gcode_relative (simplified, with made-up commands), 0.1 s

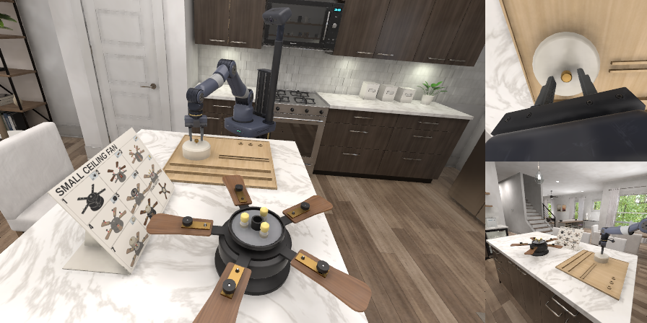R 632 236 101, -1 0 -100, -86 51 0, 45. Base. Camera 1296 1229 614, -63 -61 -47, -72 69 7

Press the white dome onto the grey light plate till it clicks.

G91 G1 X0.0 Y0.2 Z-3.3
